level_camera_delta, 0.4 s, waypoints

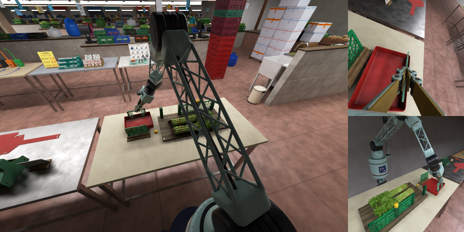R -348 684 828, -60 80 1, -32 -24 92, 3. Camera 797, 0 68 74, 100 0 0

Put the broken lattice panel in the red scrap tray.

R500506499501500499543
